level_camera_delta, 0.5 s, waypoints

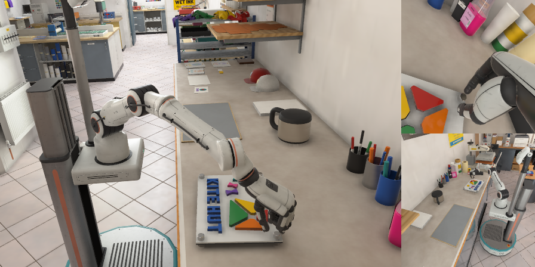R 203 700 778, 1 100 -1, 97 -1 -26, 13, tips 20 42 177, 22 89 178, 10 63 94, -14 59 83, -31 58 75. Base. Camera 764, -2 43 90, 100 4 0

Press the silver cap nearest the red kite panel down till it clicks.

R475507507500500500513t501492500i500510500m499501509r500499506l501498509 B500500500
